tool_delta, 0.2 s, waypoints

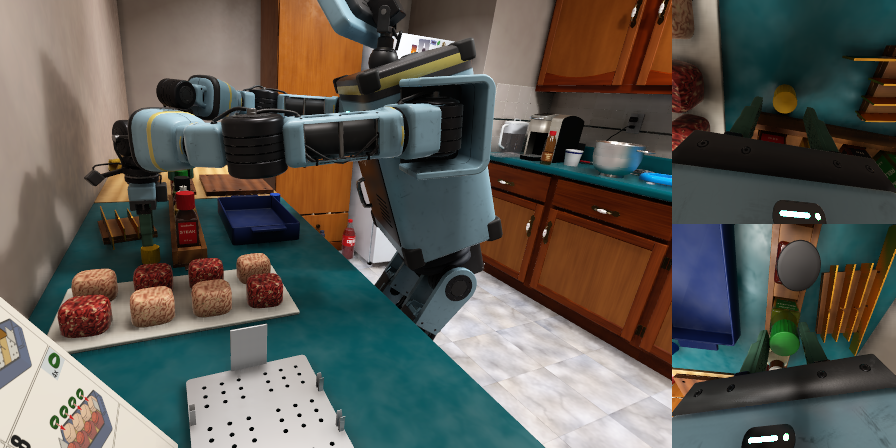R -405 231 1000, -2 100 2, -70 0 -72, 41. L -388 314 761, 0 100 1, -40 -1 92, 58. Base. Camera 378, 2 32 95, 100 -7 0

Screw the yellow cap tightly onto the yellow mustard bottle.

R500500500499501492491 L500500500500500500500 B500500500
